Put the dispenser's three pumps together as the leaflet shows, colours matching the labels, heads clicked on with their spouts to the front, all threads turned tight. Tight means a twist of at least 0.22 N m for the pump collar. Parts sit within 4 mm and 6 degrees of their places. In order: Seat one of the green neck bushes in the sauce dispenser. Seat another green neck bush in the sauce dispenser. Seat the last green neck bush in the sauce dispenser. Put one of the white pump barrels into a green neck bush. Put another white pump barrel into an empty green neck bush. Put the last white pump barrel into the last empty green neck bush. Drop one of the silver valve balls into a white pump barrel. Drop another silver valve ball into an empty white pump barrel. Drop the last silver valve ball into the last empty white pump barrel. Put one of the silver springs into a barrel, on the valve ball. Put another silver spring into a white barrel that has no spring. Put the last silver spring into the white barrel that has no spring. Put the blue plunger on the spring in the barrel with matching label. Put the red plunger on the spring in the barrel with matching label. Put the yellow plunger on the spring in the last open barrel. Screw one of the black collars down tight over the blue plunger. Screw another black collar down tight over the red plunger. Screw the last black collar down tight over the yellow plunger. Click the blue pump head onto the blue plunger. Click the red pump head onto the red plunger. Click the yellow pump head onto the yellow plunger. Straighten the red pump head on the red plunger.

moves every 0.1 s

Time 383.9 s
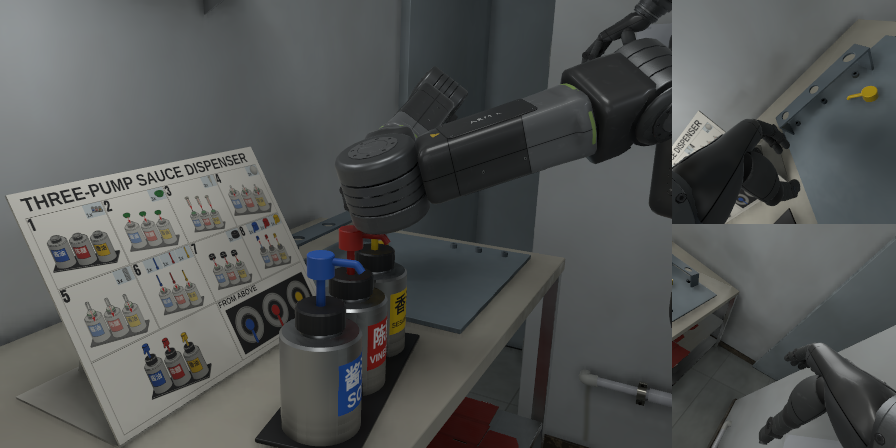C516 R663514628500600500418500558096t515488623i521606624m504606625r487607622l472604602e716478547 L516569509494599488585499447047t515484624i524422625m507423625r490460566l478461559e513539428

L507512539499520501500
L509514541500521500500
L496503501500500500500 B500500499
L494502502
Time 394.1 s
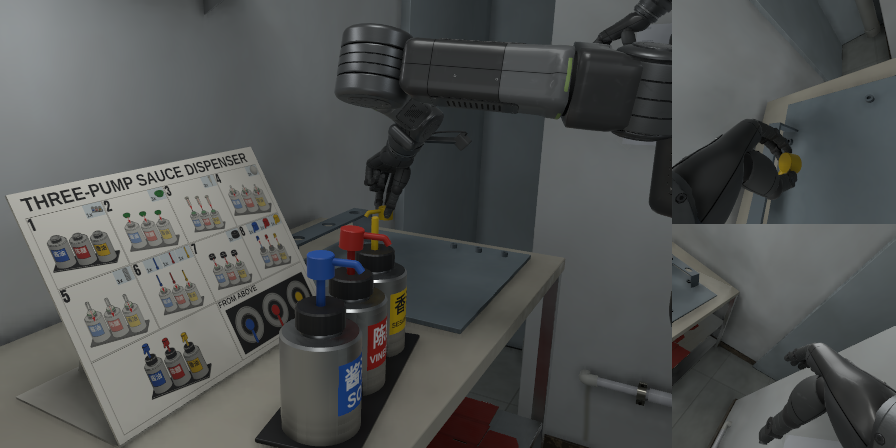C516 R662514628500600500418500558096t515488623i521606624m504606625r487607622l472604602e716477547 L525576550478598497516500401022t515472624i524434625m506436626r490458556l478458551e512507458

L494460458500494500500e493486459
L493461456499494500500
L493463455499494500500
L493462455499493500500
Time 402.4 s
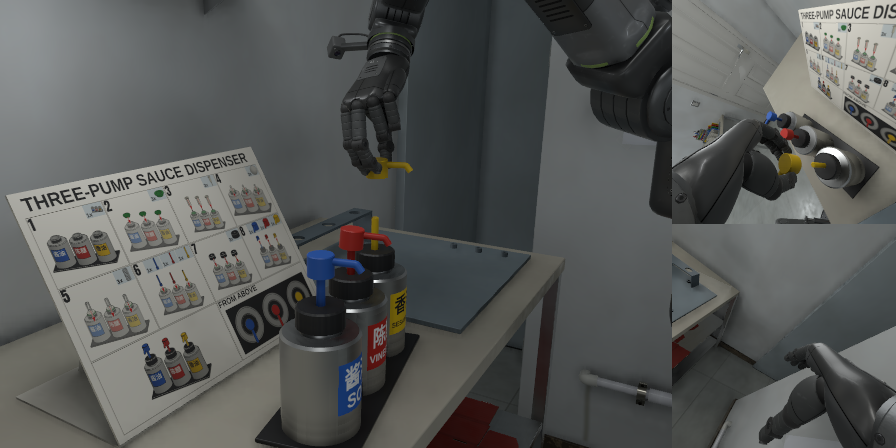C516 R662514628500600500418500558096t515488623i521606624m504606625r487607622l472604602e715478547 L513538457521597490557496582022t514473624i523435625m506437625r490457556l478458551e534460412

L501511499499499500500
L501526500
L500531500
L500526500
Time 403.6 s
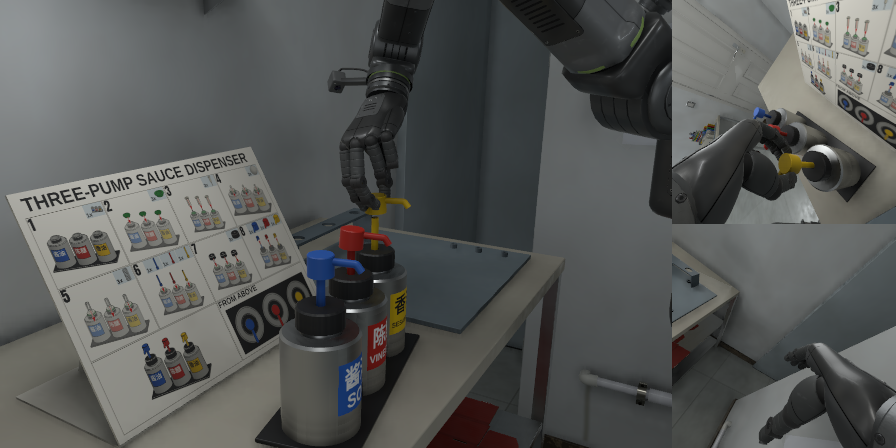C516 R662514628500600500418500558096t515488623i521606624m504606625r487607622l472604602e715477547 L513550457521597489560496580022t514473624i523435625m506437625r490457556l478458551e529464415

L501504500500508501500
L501504500500505501500
L501505500
L501505500
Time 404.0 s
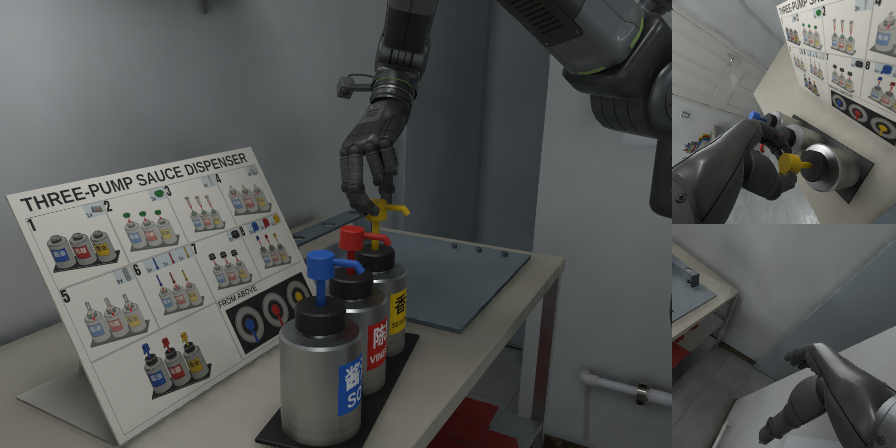C516 R662514628500600500418500558096t515488623i521606624m504606625r487607622l472604602e715478547 L513553457520597487565497576022t514473624i523435625m506437625r490457556l478458551e528465415

hold
Lt502483496i499507498
hold
L500501499
hold
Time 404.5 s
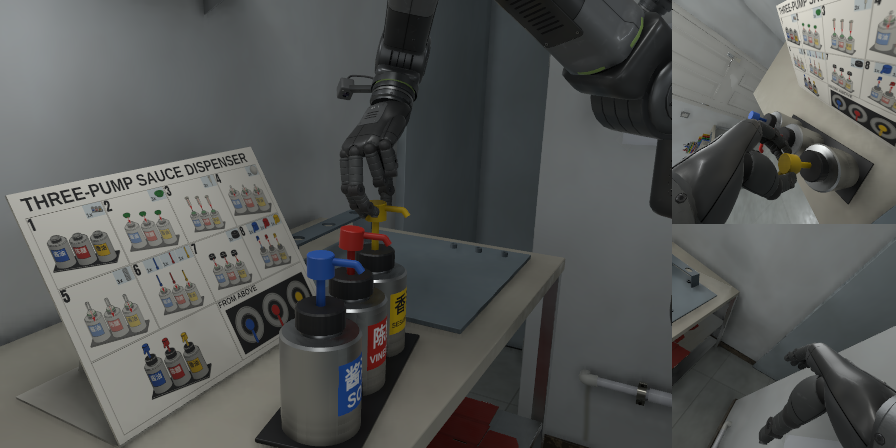C516 R662514628500600500418500558096t515488623i521606624m504606625r487607622l472604602e715478547 L513553457519597487565497576022t514473624i523435625m506436625r490457556l478458551e528465415

hold
hold
L501503500499500500500t504471490i499514496m500514494r500500501
L500505500499500501500t507457479i497521492m499521489
L500507500t507454476i497523491m499523488
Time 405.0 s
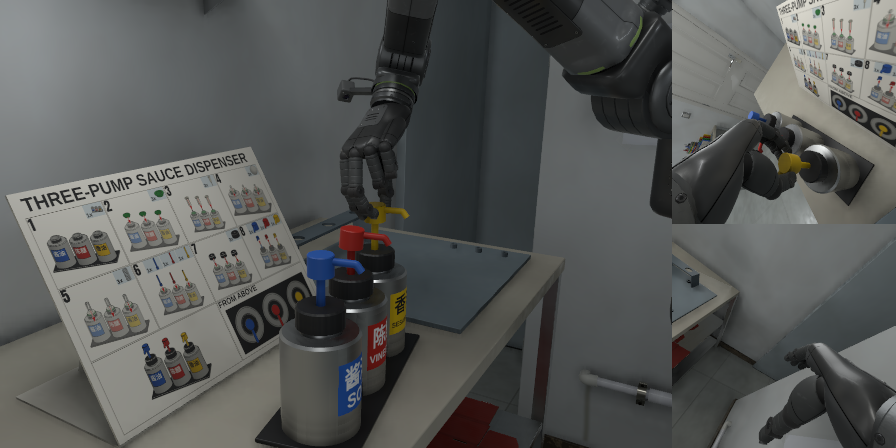C516 R663514628500600500418500558096t515488623i521606624m504606625r487607622l472604602e715478547 L513554457518597487565498576021t514472624i523435625m506437625r490457557l478458551e527466416

L500507499t507454475i497524490m498523488
L501507499r500500499
L501507499t507455476i495525489
L500508500t508455476i492524490
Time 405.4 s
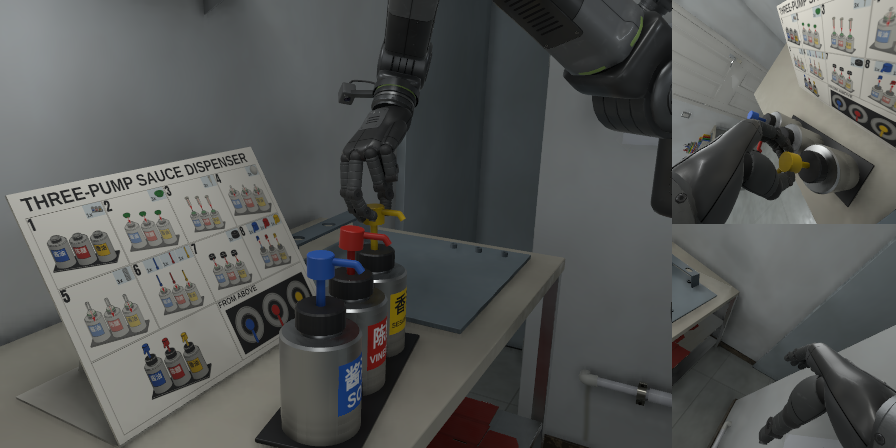C516 R663514628500600500418500558096t515488623i521606624m504606625r487607622l472604602e715477547 L513554457518597487565499576020t512471624i523435624m510438624r490457556l478458551e527466417

L500509500
L499509500
L499508500
L500508500t511454475m495521490
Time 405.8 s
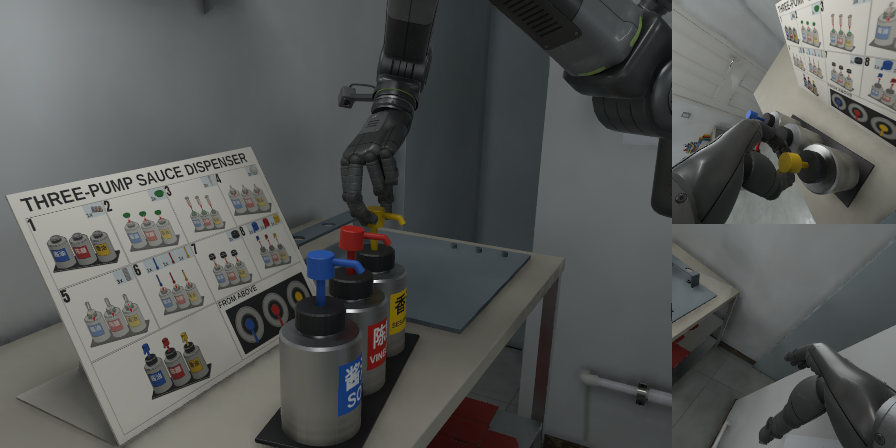C516 R663514628500600500418500558096t515488623i521606624m504606625r487607622l472604602e715477547 L513556457518597486565499576019t512471624i522436624m509438624r490457556l478458551e526467417

Lt509454475i499522491
L499509501
L498510502
L499510502
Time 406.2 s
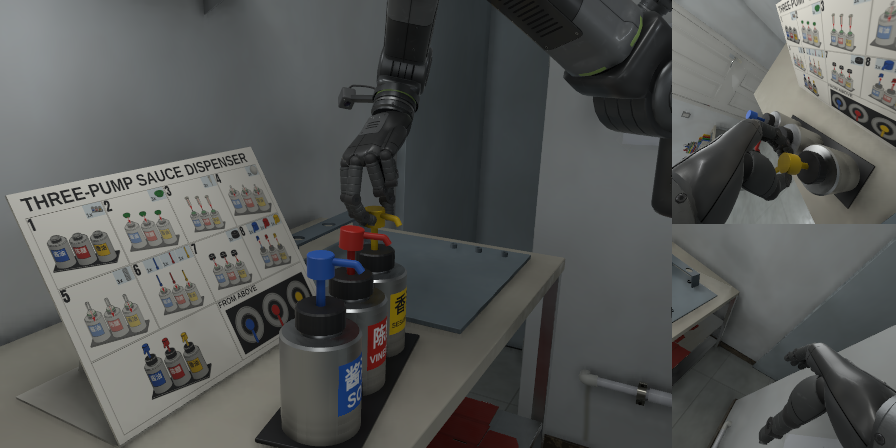C516 R663514627500600500418500558096t515488623i521606624m504606625r487607622l472604602e715478547 L513556457518597486565499576016t506470623i526438623m511438623r490457556l478458551e526467417

hold
hold
hold
L500509501
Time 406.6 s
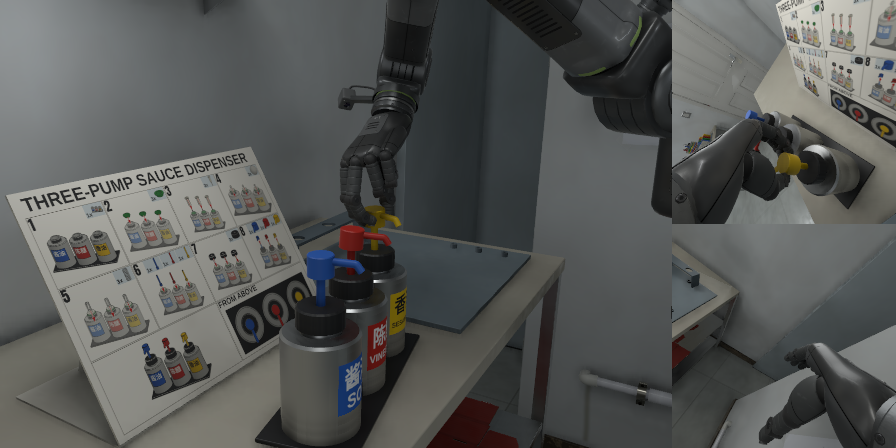C516 R663514628500600500418500558096t515488623i521606624m504606625r487607622l472604602e715478547 L513556457517597486565499576015t505469622i526439623m510438623r490457556l478458551e526467417

hold
hold
L501506502t515459479i495517494m495520491
L501504502t514466485i495513496m495516494
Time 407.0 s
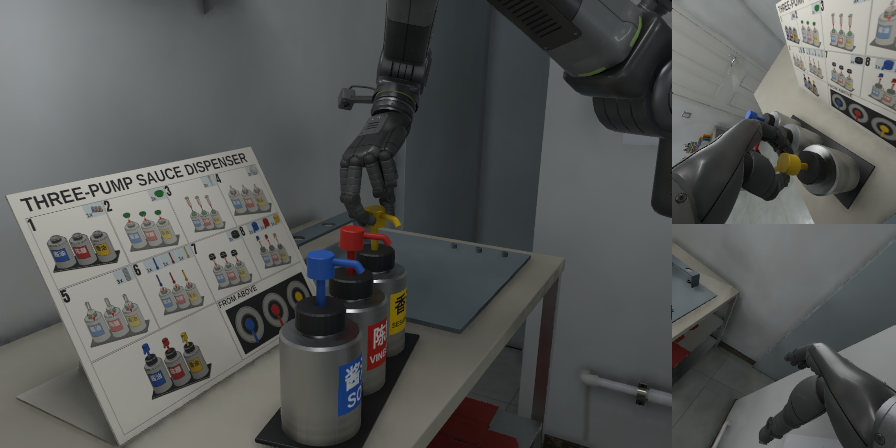C516 R663514628500600500418500558096t515488623i521606624m504606625r487607622l472604602e715478547 L513556457518597486565499576015t505469622i525439624m511438623r490457556l478458551e526467417

L500502501t513472489i496510497m495513495
L501500501t512475491i497509497m495512496
Lt511478493i498509497m498511496
Lt509480494m498510497
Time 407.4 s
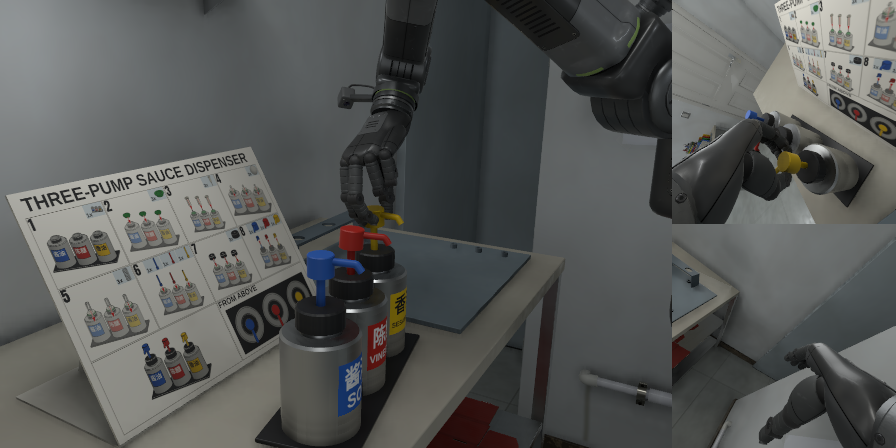C516 R662514628500600500418500558096t515488623i521606624m504606625r487607622l472604602e715478547 L513556457518597486565498576018t508469623i524435625m507438624r490457556l478458551e526467417

Lt507482495i498510497m499509497
L500501500t505483495
Li499509498m500507498
Lt504483496
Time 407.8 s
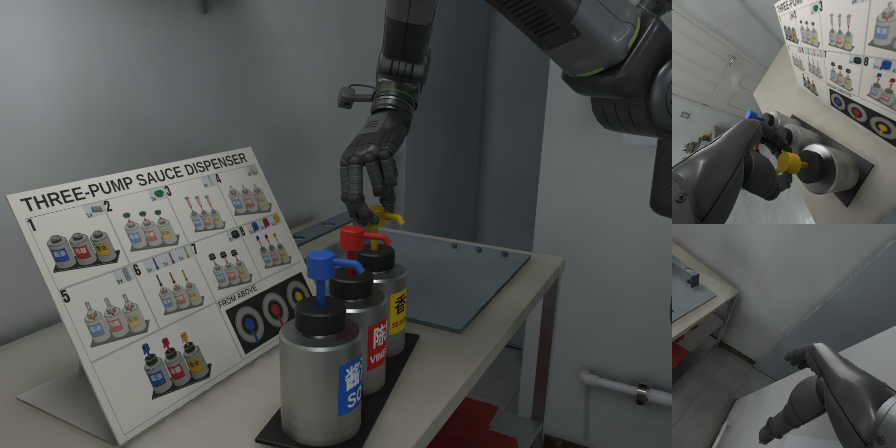C516 R662514628500600500418500558096t515488623i521606624m504606625r487607622l472604602e715477547 L513556457518597487565498576018t508470623i524435625m506438624r490457556l478458551e526467417

Lt502492498i499504499m500504499
Lt501500500i499500500m500501500
Lt501501500i500499500m500499500
Lt501501500i500498500m500498500
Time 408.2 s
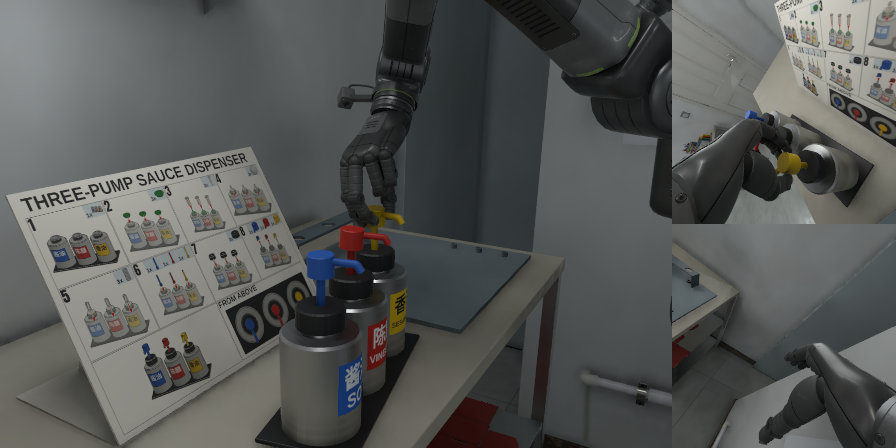C516 R662514628500600500418500558096t515488623i521606624m504606625r487607622l472604602e715477547 L513556457518597487565498576022t508472623i524434625m506437625r490457556l478458551e526467417

Lt501501500i500498500m500498500
Lt501502500i500497500m500497500
Lt503509500i500491500m500489500r500501502l501502502
Lt505511500i500489500m500488500r500502506l501503503
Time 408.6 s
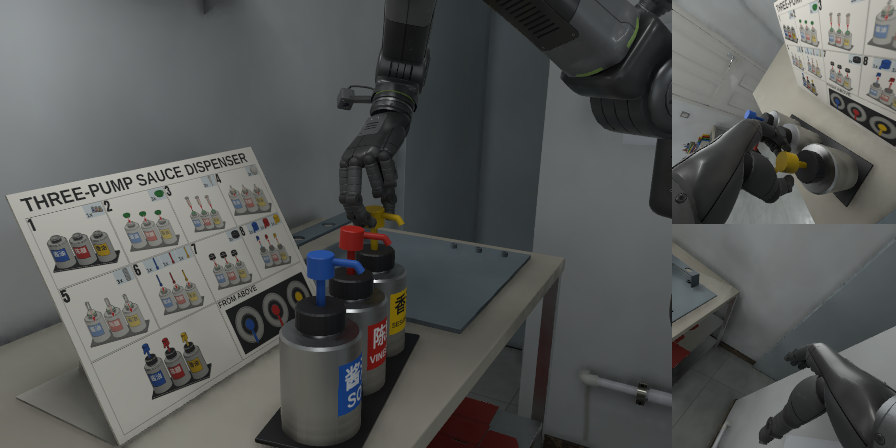C516 R662514628500600500418500558096t515488623i521606624m504606625r487607622l472604602e715477547 L513556457519597487565498576034t510478623i524428625m506430625r490458557l479459552e526467417

Lt505509501i500493500m500490500r500501505l500502505
Lt504504501r500501503
Lr500500502l500500503
Lr500500502
Lr500500502l501500502
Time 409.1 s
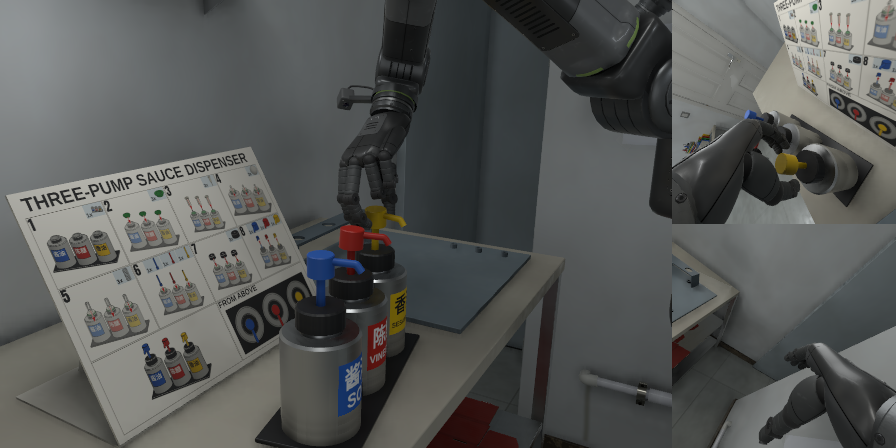C516 R662514628500600500418500558096t515488623i521606624m504606625r487607622l472604602e715477547 L513556457519597487565498576046t514484624i524423625m506423625r490459563l479461557e526467417

Lr500500502
Lr500500502l500500502
hold
Lr500501501l500500501
L501498500r500501501
L501492500
L501485499
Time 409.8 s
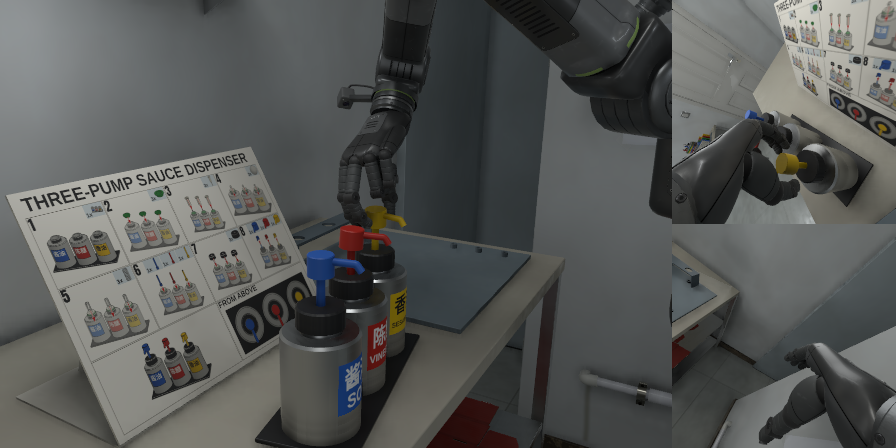C516 R662514628500600500418500558096t515488623i521606624m504606625r487607622l472604602e715478547 L513556457519597487565498576046t514484624i524423625m506423625r490460566l479461559e527466417

L500482499
L501483499
L501489500
hold
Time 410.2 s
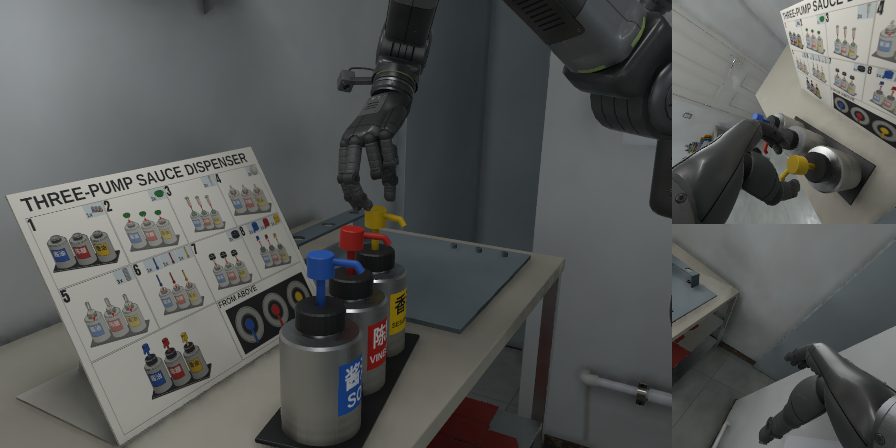C516 R662514628500600500418500558096t515488623i521606624m504606625r487607622l472604602e715477547 L513549457518597487565498576046t514484624i524423625m506423625r490460566l479461559e529464415

hold
hold
hold
hold
L501491499501501501500
